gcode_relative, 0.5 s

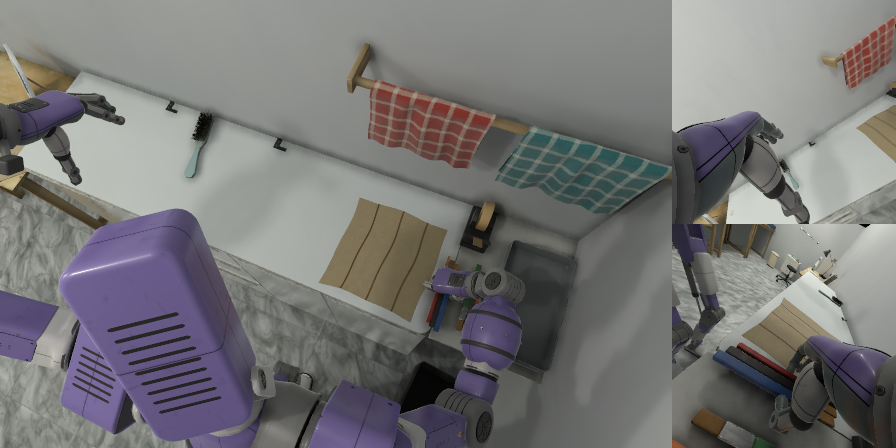R 439 -270 812, 0 0 -100, 2 100 0, 21, tips 17 22 106, 17 71 108, 6 45 65, -10 42 57. L 309 349 1402, 0 0 -100, -100 0 0, 96, tips 15 12 123, 21 -106 124, 4 -106 125, -13 -107 122. Base. Camera 144 -190 1965, 30 21 -93, 39 -92 -8

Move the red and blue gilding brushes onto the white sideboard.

T1 G91 G1 X-0.8 Y17.1 Z4.3 A0.4 B0.2 C-9.1 S5.4
